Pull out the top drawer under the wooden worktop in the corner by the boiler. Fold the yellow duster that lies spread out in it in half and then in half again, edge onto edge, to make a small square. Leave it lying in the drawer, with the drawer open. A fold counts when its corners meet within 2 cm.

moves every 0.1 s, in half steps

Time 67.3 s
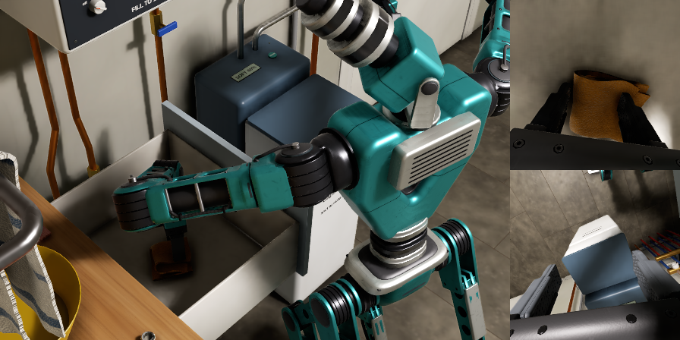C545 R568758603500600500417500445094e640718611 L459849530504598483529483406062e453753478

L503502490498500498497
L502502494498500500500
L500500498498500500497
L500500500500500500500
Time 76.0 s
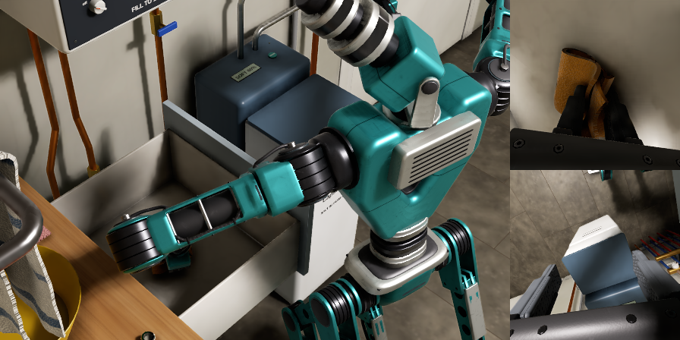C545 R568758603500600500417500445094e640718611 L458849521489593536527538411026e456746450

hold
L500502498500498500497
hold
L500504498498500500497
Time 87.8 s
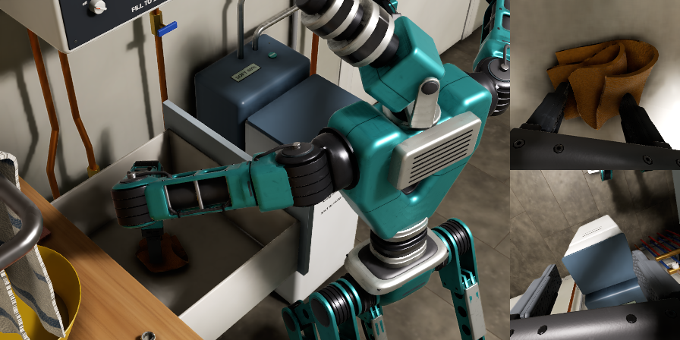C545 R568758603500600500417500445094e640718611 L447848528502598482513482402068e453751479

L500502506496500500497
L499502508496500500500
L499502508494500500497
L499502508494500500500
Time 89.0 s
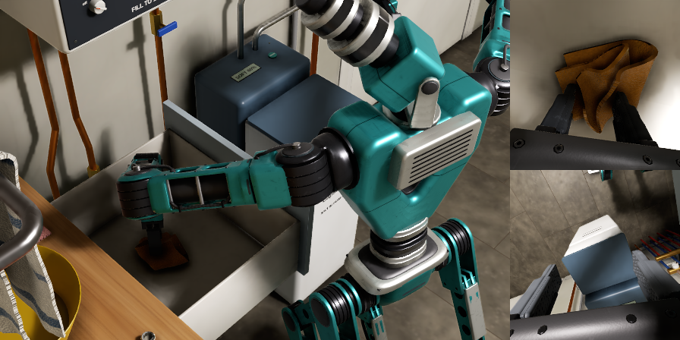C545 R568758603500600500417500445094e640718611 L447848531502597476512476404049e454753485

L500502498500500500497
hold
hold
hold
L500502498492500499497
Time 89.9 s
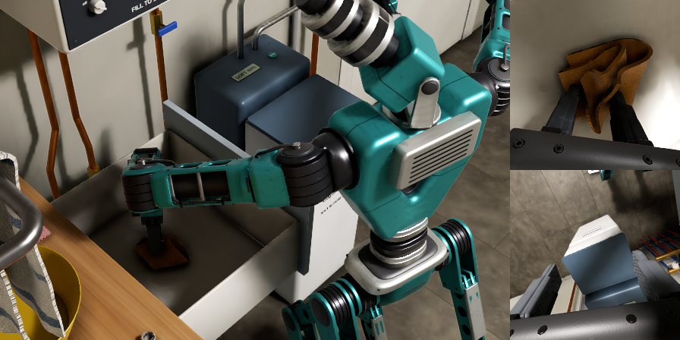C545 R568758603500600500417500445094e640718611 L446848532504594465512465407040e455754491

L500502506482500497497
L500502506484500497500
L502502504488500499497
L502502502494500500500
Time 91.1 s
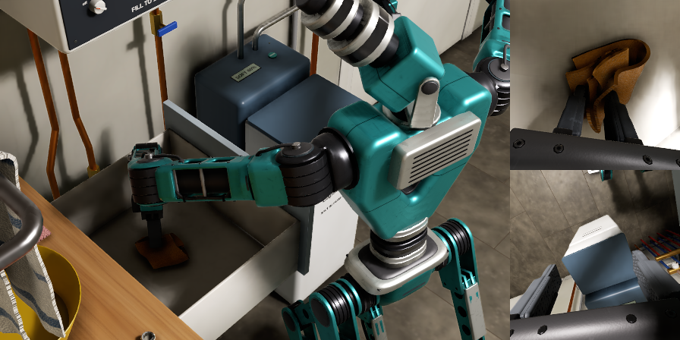C545 R568758603500600500417500445094e640718611 L446848533505592462512461409028e457756495

L500500502532500504500
L498498504534500504509e482476441
L498496506534500504500
L499494508534500504521
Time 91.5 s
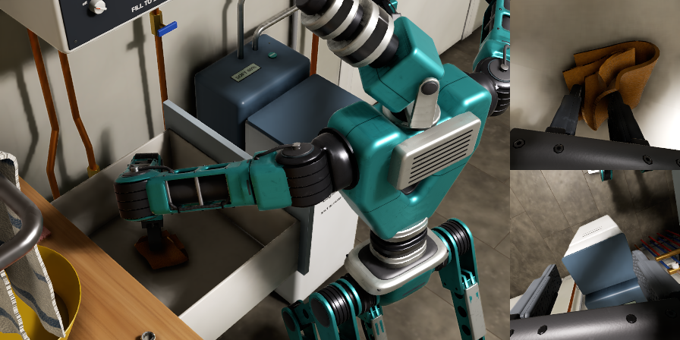C545 R568758603500600500417500445094e640718611 L446848534502599483513483402037e453751482

L499494514534500504500
L497494518532500504521
L497494516524500502500
L497494512514500501500
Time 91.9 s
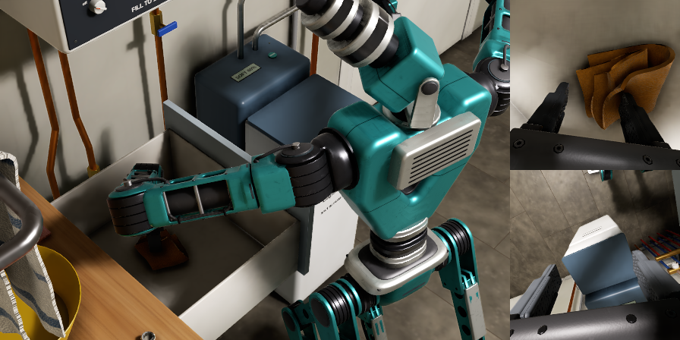C545 R568758603500600500417500445094e640718611 L446846537499600509513509401067e452749472

L500498506
hold
hold
hold
L500494504498500500500
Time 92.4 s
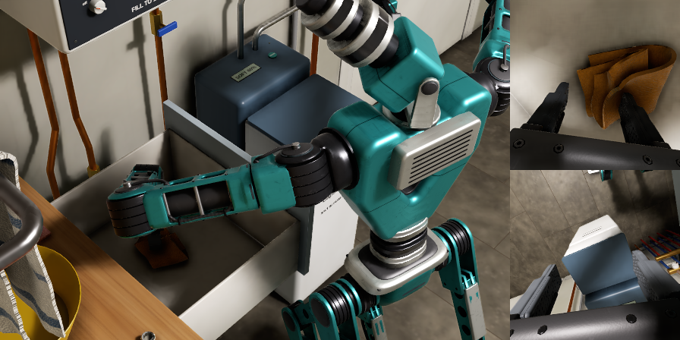C545 R568758603500600500417500445094e640718611 L446846538498599511513512401067e452749471

L499488510496500500500
L497488518496500500500
L496492524496500500500
L496492526
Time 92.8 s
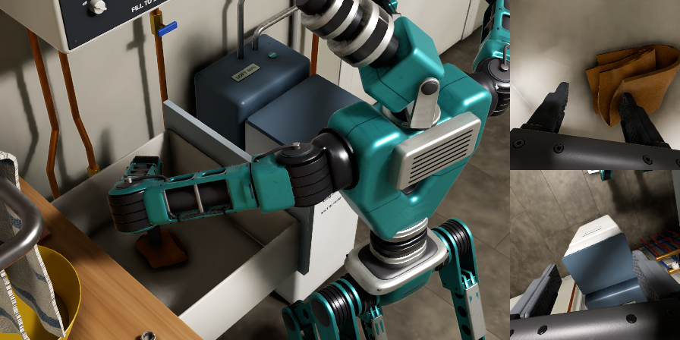C545 R568758603500600500417500445094e640718611 L445843542499600508513509401067e452749475

L497486522496500500503
L499472512494498500500
L502458496492496499511
L509454479492492497500
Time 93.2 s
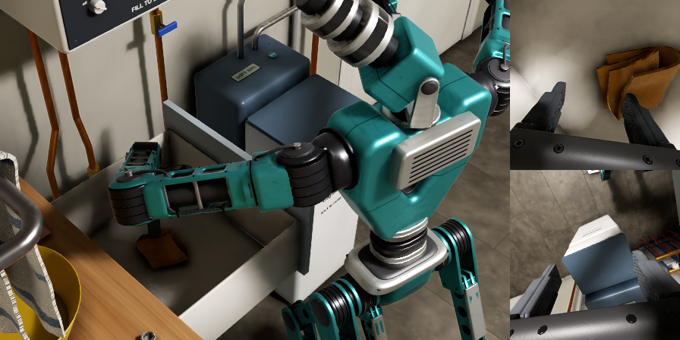C545 R568758603500600500417500445094e640718611 L445837544499600504514504401078e452748477

L514458465494488498509
L517462455496484500500
L519464455498482500503
L514472465498486500500
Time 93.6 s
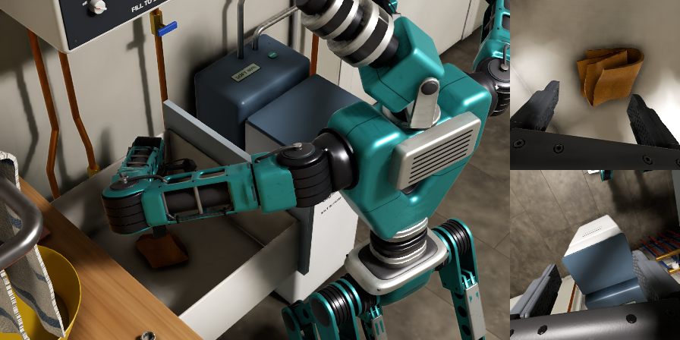C545 R568758603500600500417500445094e640718611 L449828535499600501525501403090e451743468

L510482475498490500500
L505492488
L502498496
hold
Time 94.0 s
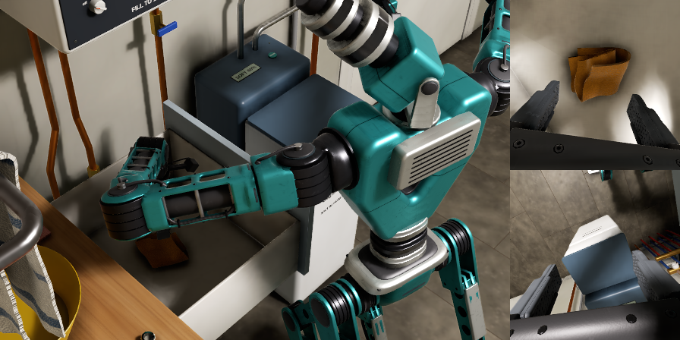C545 R568758603500600500417500445094e640718611 L450826532499600500530501405090e451741464

hold
L500512502496498498500e497496518
L502524502490498495497e496502530
L506536504484498495500e499520542
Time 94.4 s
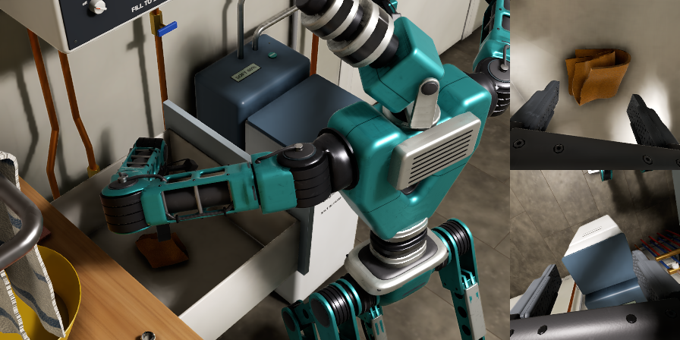C545 R568758603500600500417500445094e640718611 L450828532501600497531497405090e451741468

L508546505480498495500e502530552
L508550507480496495497e504528556
L506550504482496495500
L504542502488498495497
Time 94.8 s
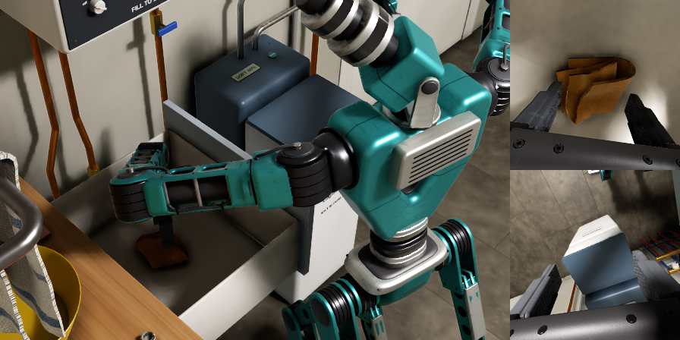C545 R568758603500600500417500445094e640718611 L452840533506598481533480408081e452748479

L502532502492500497500
L500528502494500498497
L500526500
L500522500498500500500
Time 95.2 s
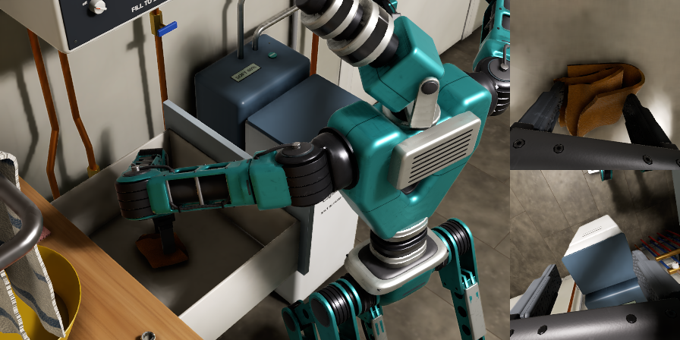C545 R568758603500600500417500445094e640718611 L452846533508597477532476409078e453752484

L500520500
L500512500
hold
L498506498498500500500
hold
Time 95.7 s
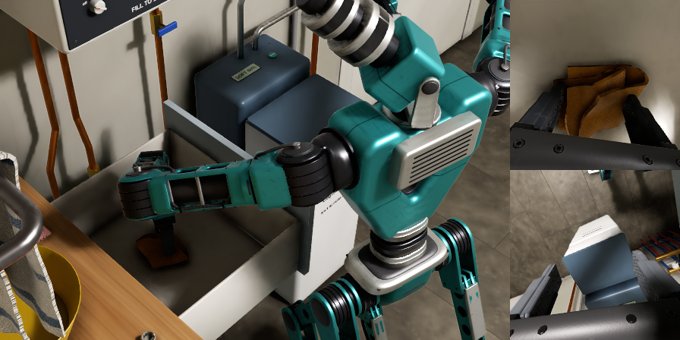C545 R568758603500600500417500445094e640718611 L452848534508597477532476408077e454753486

L500506500498500500497
L498506502498498500500
L498506504496496498500
L498504506494496498500
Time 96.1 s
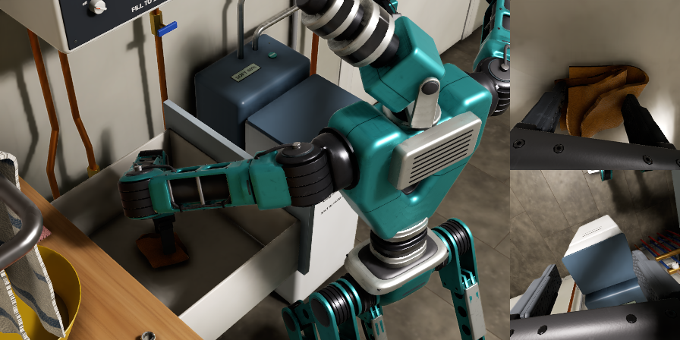C545 R568758603500600500417500445094e640718611 L452848534509597476533475409074e454754487

L497504508494496498497
L497506508494494498500
L500504506494494500497
hold
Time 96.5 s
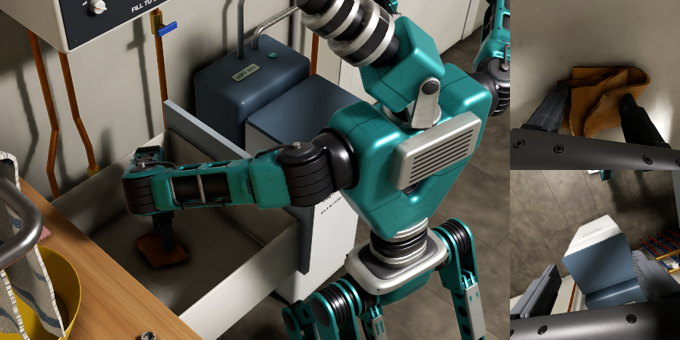C545 R568758603500600500417500445094e640718611 L452848536511596473536471411067e455755490

L500504500498500500497
hold
L500504498498500500497
hold
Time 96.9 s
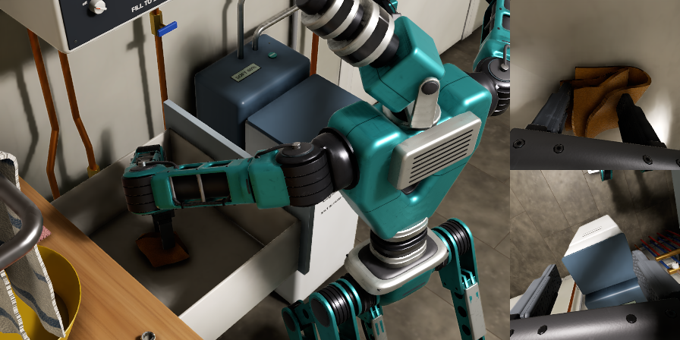C545 R568758603500600500417500445094e640718611 L452848536510596473536471411061e455755490

L500504498498500498497
hold
hold
hold
L500502496496500500500
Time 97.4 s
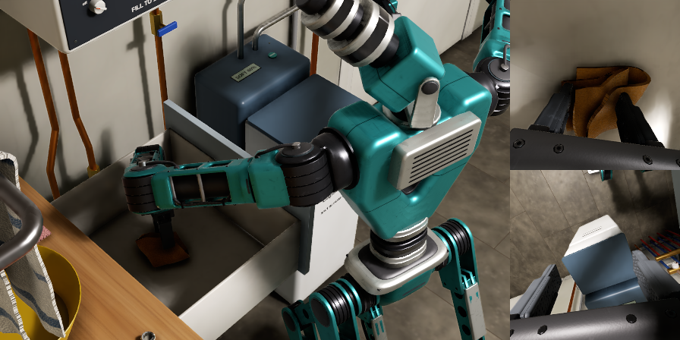C545 R568758603500600500417500445094e640718611 L452848536511596473536470411058e455755491

L502500496492500497511
L503500492494502498500
L501502490500506500500
L501506490510504505500
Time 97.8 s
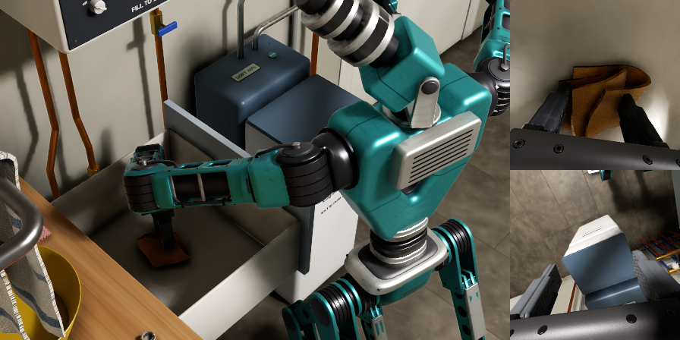C545 R568758603500600500417500445094e640718611 L452847535511595470534468411068e455755491

L500510496518502507500
L500510496516502505497
L500508498512500503500
L500506500504498502500
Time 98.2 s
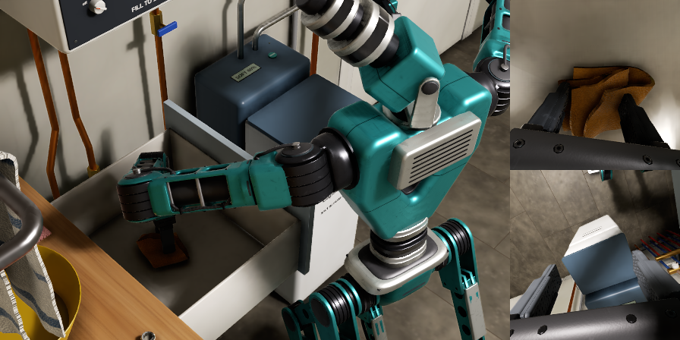C545 R568758603500600500417500445094e640718611 L452848535507598481534480408066e454754484

L500504504496496500497
L498504506494494498500
L497502508494494498497
L497504508494494498500
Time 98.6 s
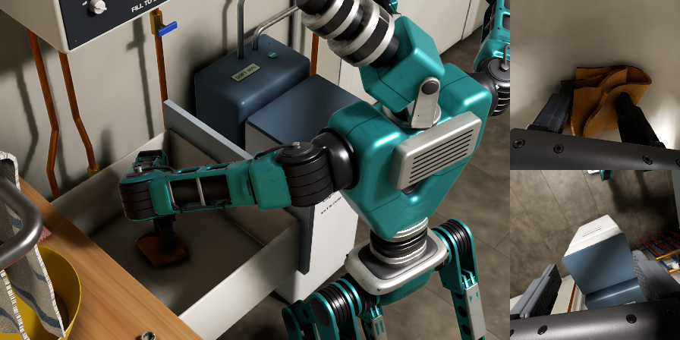C545 R568758603500600500417500445094e640718611 L452849536508597479537478410059e454754486

L500504506494494498497
L500504504
L500504500498500500497
L500504500500500500500
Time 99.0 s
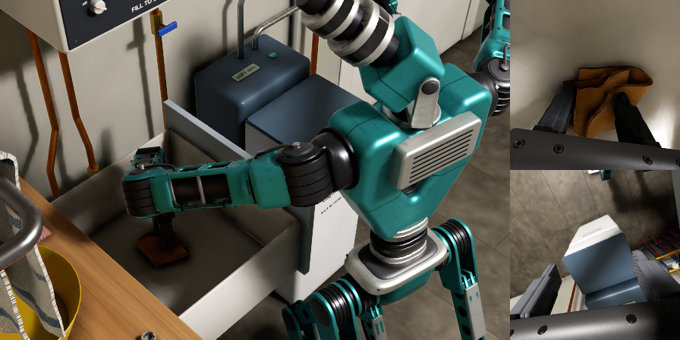C545 R568758603500600500417500445094e640718611 L451848537510597477539475411053e455755489

L502504498500500500497
Le500498506
L502504498498500500497
hold
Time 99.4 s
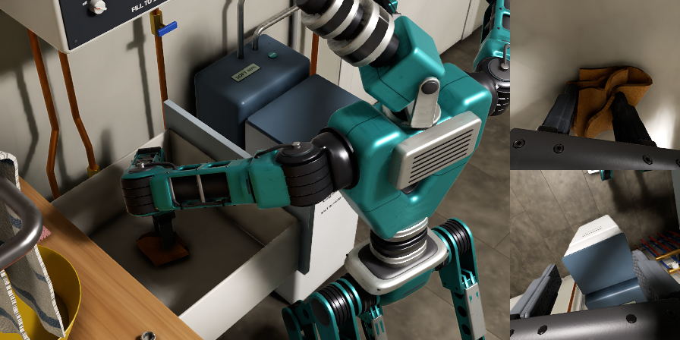C545 R568758603500600500417500445094e640718611 L452849537509597477540476411047e455754489

hold
L500502500496498498497
L500502502494494496500
L498502504492492495497
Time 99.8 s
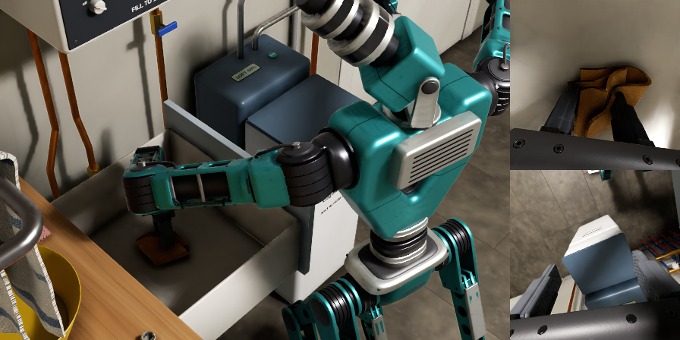C545 R568758603500600500417500445094e640718611 L452849537511596476540474412044e455755490

L498502506490492495500
L500502506490494495497
L500504506492494495500
L500502504496496498497
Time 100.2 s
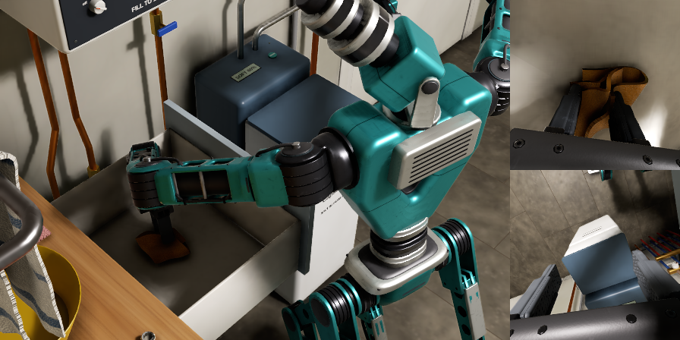C545 R568758603500600500417500445094e640718611 L451848538515594470544466417039e457757495

hold
L502504500500500500497
hold
hold
hold
